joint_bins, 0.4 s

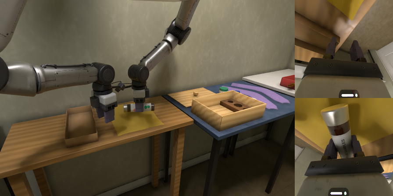R joints 45 15 -124 100 32 -65 44, 193 -39 809, 0 0 -100, 93 -36 1, 40. L joints -22 35 -55 121 0 -81 -8, 87 147 858, 0 0 -100, -94 -35 0, 41. Torso joints 559. Base. Camera -525 254 1203, 83 -39 -41, -43 -91 0

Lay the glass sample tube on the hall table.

128 110 121 109 135 136 84 103 128 128 128 127 128 128 128 111 129 128 128 128
